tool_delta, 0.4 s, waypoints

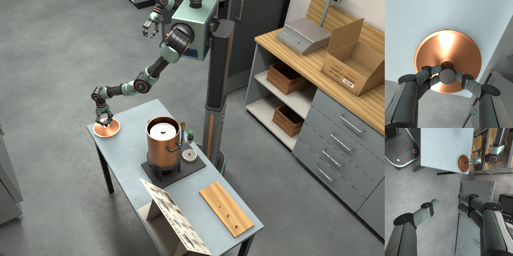R -246 1157 1915, -36 82 -45, -62 -57 -54, 35, tips 0 -27 145, 12 25 147, -12 25 147. L -504 1520 1465, 1 100 -1, -71 0 -71, 26, tips 0 21 145, 12 -21 146, -12 -24 146. Base. Camera 2363, 2 73 69, 100 -3 0

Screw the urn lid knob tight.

R500500500500500500501t500500500i500501500m500501500 L500500499500500553507t500504500i500496500m500496500 B500500500
